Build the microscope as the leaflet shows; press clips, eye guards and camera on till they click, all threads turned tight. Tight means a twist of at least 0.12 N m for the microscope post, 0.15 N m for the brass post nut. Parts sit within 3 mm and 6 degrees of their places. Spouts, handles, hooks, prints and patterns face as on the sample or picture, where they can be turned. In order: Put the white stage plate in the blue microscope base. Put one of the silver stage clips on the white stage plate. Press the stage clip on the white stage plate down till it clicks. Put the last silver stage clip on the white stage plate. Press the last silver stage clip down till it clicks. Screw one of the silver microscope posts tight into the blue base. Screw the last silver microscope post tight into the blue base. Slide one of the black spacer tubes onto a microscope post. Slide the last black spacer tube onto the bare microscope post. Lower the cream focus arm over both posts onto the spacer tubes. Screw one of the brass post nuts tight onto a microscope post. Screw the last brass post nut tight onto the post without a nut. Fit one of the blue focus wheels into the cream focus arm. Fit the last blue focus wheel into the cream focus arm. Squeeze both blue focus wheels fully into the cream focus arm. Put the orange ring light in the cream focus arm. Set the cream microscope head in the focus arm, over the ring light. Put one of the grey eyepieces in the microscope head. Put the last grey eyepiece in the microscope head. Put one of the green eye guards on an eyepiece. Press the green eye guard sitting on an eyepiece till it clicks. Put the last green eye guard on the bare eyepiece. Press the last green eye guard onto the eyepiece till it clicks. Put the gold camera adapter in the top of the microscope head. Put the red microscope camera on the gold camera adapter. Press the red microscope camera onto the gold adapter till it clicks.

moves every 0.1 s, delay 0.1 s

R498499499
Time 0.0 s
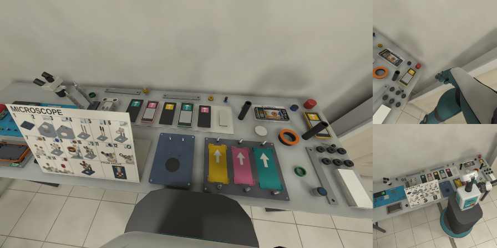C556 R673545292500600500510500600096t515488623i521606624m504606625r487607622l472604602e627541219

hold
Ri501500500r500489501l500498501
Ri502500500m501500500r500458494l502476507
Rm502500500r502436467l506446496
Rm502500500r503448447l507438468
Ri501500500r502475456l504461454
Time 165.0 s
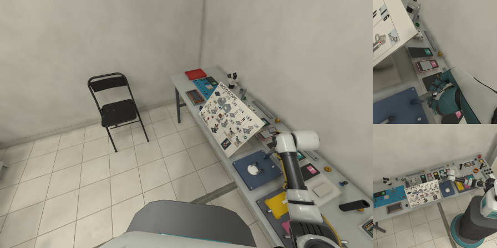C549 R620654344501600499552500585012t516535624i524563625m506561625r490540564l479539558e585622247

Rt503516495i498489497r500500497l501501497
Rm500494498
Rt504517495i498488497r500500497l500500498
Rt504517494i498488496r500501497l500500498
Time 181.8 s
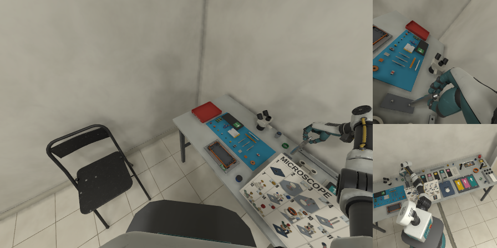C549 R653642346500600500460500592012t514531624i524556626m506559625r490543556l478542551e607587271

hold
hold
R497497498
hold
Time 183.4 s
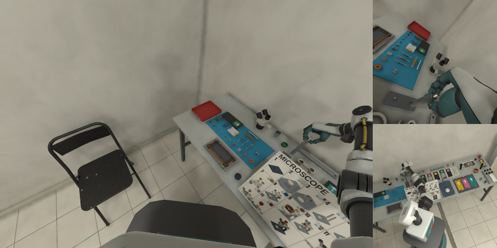C549 R653642346500600500460500592012t514531624i524556626m506559625r490543556l478542551e607588270

B482489506
B480488506
B478487506
Rt502512497 B475486507
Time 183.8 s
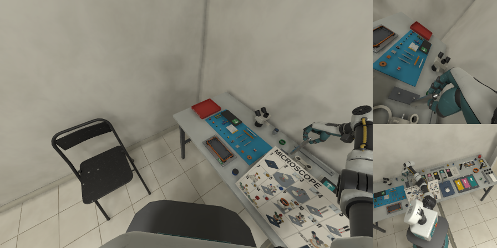C549 R653642346500600500460500592012t514531624i524556626m506559625r490543556l478542551e607588270

B473484508
B471483509
B469482510
B467481510
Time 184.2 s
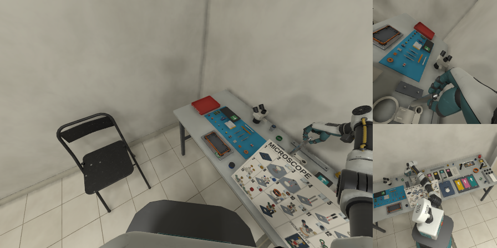C549 R653642346500600500460500592012t515531624i524556626m506559625r490543556l478542551e607588270

B466480510
B464479511
B462478512
B461477512
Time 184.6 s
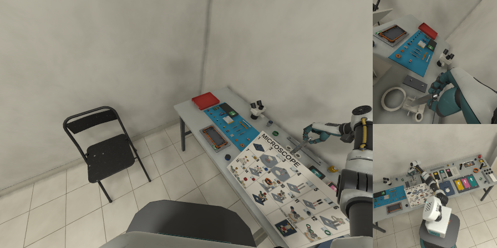C549 R653641346500600500460500592012t515531624i524556626m506559625r490543556l478542551e607588271

B460476512
B458475512
B457474513
B456474514
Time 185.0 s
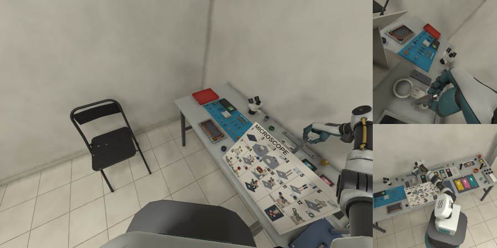C549 R653642346500600500460500592012t515531624i524556626m506559625r490543556l478542551e607588270

B456474514
B454473514
B453472514
B453472514
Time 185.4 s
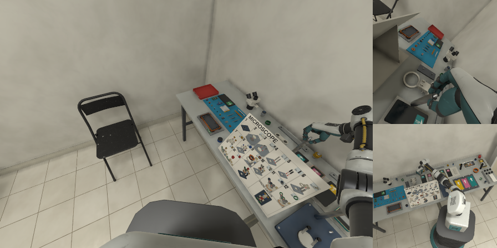C549 R653641346500600500460500592012t515531624i524556626m506559625r490543556l478542551e607588270

B453472514
B453472514
B453472514
B453472514
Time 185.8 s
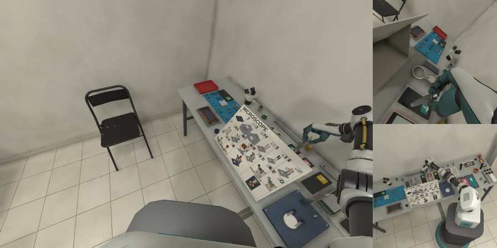C549 R653641346500600500460500592012t515531624i524556626m506559625r490543556l478542551e606588272

B453472515
B453472515
B453472514
B454473514
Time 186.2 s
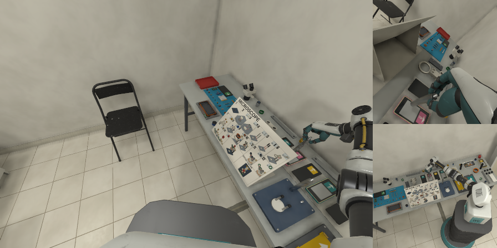C549 R653641346500600500460500592012t515531624i524556626m506559625r490543556l478542551e606588272

B454473514
B455473514
B456474513
B457474513
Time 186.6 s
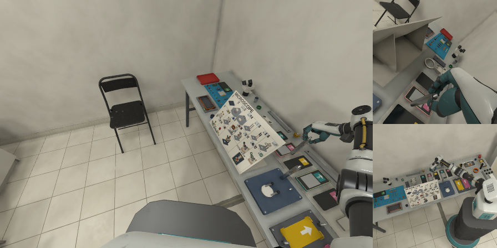C549 R653641346500600500460500592012t515531624i524556626m506559625r490543556l478542551e607588271

B458475513
B459476513
B461477512
B462478511
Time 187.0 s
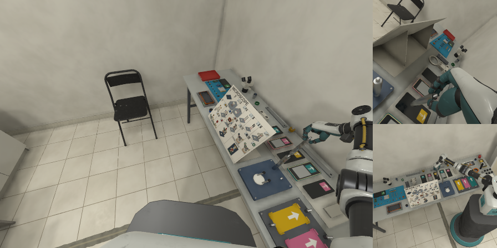C549 R653642346500600500460500592012t515531624i524556626m506559625r490543556l478542551e606588272

B463478511
B466480511
B467480510
B469482509
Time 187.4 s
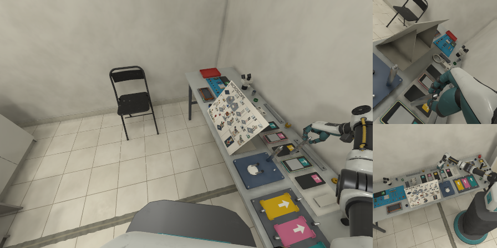C549 R653641346500600500460500592012t515531624i524556626m506559625r490543556l478542551e607588271

B470483509
B473484509
B475485508
B477487507
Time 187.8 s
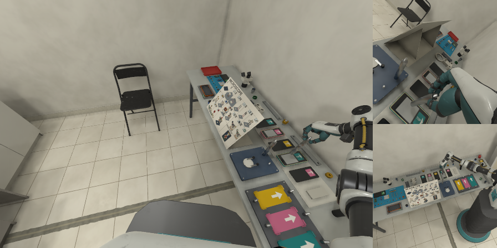C549 R653641346500600500460500592012t515531624i524556626m506559625r490543556l478542551e607588271

B479488506
B482489505
B484491504
B486492504
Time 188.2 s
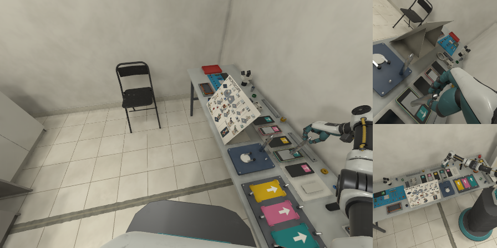C549 R653641346500600500460500592012t515531624i524556626m506559625r490543556l478542551e607588271

B489493504
B492495503
B494497502
B496498501
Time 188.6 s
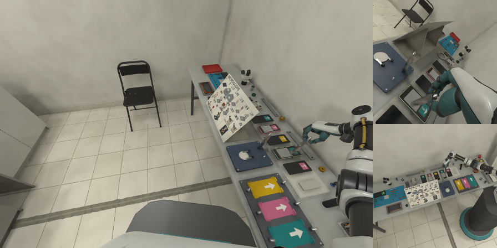C549 R652642346500600500460500592012t515531624i524556626m506559625r490543556l478542551e607588271

hold
hold
hold
hold
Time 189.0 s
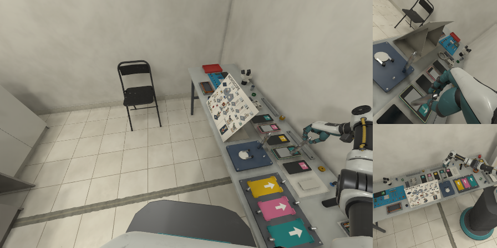C549 R653641346500600500460500592012t515531624i524556626m506559625r490543556l478542551e607588270

hold
R496497498500499500500
R487497498500495500500t502519493i498491496m500492496r499500500
R476497498500490500500t502521493i498489496m500491496
R466498498501485500500t503522492i498488496m500489496
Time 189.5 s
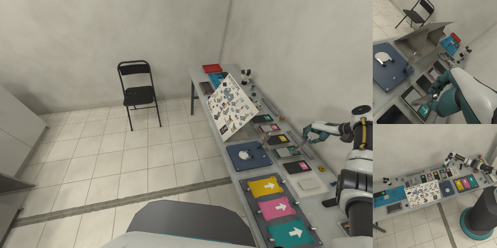C549 R651641346500600500458500591011t515531624i524556626m506559625r490543556l478542551e607589270

R460498498501482500500
R457498499501481500500
R456497499501480500500m499489495
R456497499501480500500
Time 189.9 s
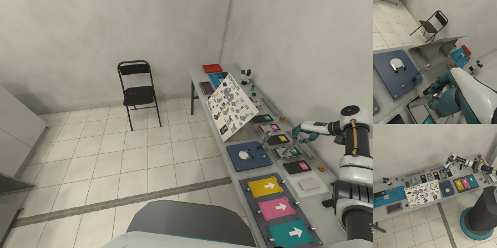C549 R636642346500600501437500578010t515532624i525555626m506560626r490543556l478542551e605596265

R457499499500481500500
R462504500500483500500
R470510500500486500500
R481514499500491500500
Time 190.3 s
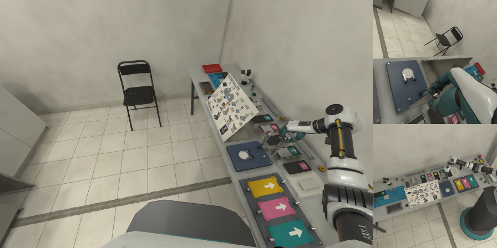C549 R621643346500600501420500560010t515532624i525555626m506560626r490543556l478542551e601601266

R490516499
R497511498
hold
hold
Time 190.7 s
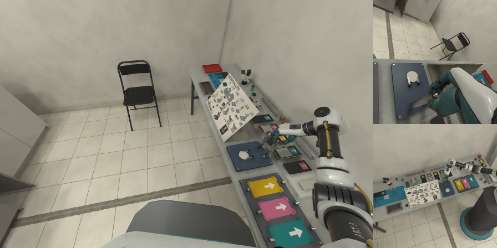C549 R618649346500600501417499556010t515532624i525555626m506560626r490543556l478542551e599602267

hold
Rt502520493m500488494
hold
hold
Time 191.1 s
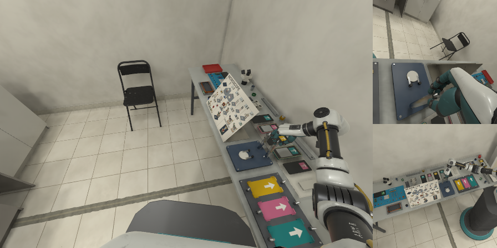C549 R618649346500600501417499556010t515532624i525555626m506559626r490543556l478542551e599602267

R499498500
hold
R499497500
hold
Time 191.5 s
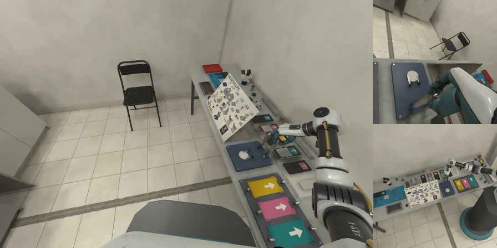C549 R618649346500600501417499556010t515532624i525555626m506559626r490543556l478542551e599602267

hold
hold
R500498499501500501500
R501499500502500503500
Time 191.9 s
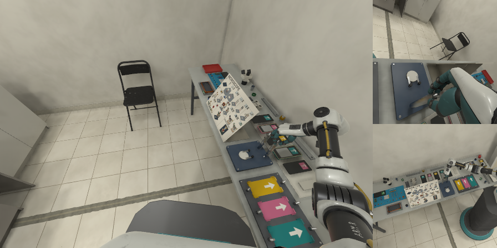C549 R618649346500600501417499556010t515532624i525555626m506559626r490543556l478542551e599602267

R501500500503500504500
R500501500
R499502499
R498502499
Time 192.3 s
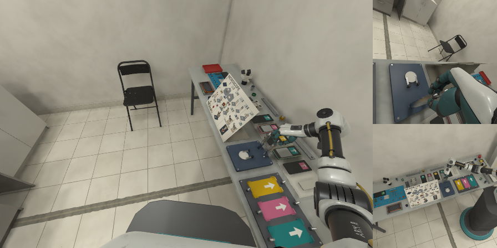C549 R619650347496600504417495556010t515532624i525555626m506559626r490543556l478542551e599601267

R498502499
R499502498
R499502498
R499502499
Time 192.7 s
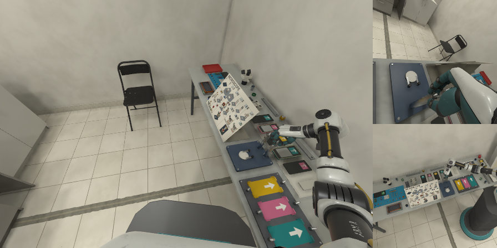C549 R619651347496600504417495556010t515532624i525555626m506559626r490543556l478542551e599601268

R499503499
R499502499
R499501499
hold
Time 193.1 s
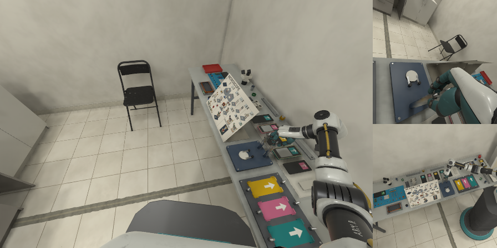C549 R619653347496600504417494555010t515532624i525555626m506559626r490543556l478542551e599602268

hold
R499498499
hold
hold
hold
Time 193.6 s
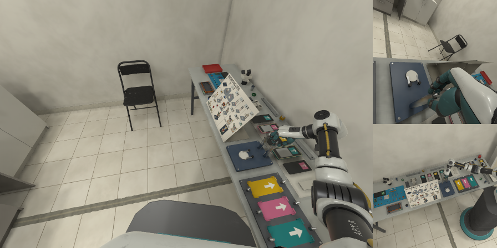C549 R619653347496600504417495556010t515532624i525555626m506559626r490543556l478542551e599601268

hold
Rt503520493i497489495m500487494
R499498499500504500500
R499499499500511500500
R499499498500520500500
R499499498500528500500
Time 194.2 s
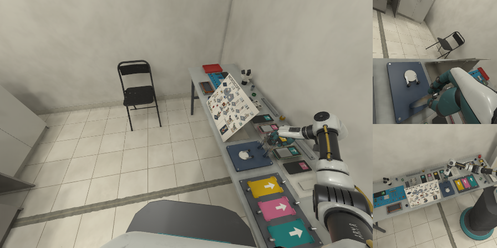C549 R619653347497600504425495566010t515532624i525555625m507560626r490543556l478542551e600604263

R499499498500535500500
R499499499500542500500
R499499499500547500500
R499499499501549500500
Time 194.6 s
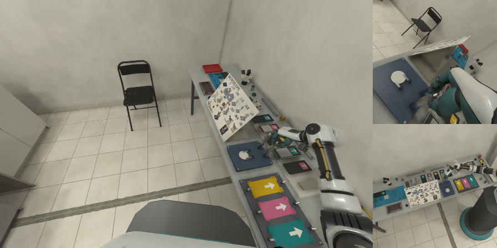C549 R619653347499600505467495594010t515532624i525555625m508560626r490543556l478542551e600610249

R499500499501549499500
R499500499500550499500
R500499499500551500500
R500500499500554500500
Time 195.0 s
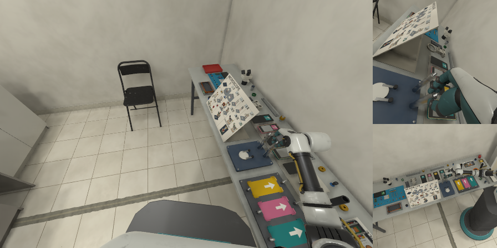C549 R619653347502600505531495595010t515532624i525555625m508560626r490543556l478542551e589620246

R500500499500556499500t504520493m498486493
R500500499499558499500
R501500499499558500500
R501500498499559500500
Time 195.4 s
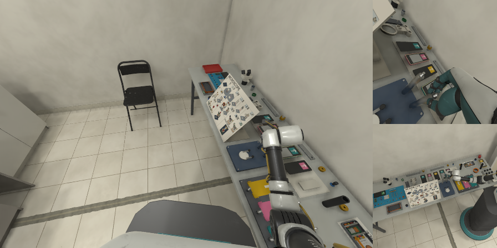C549 R620653347505600502587495548010t517532624i525555625m507559625r490543556l478542551e572624259

R500500498499558499500
R500500498499558499500
R500500498499557500500t500521493m499489495
R500499498499554500500
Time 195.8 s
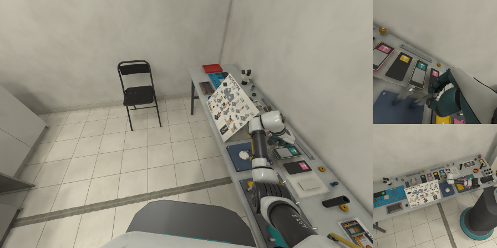C549 R620653347505600499597495475010t518532624i525555625m506558625r490543556l478542551e565615279

R500499498499548500500
R500499497499537500500
R499499497499521500500
hold
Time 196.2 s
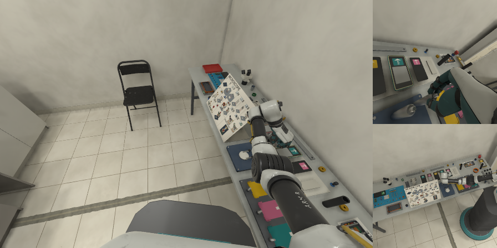C549 R620653347504600496573494432010t517531624i525554625m506558625r490543556l478542551e566601293

hold
hold
R498500498502495502500t500512497i498494498m500494497
R496501498504488504500t500501500i500499500m500499500
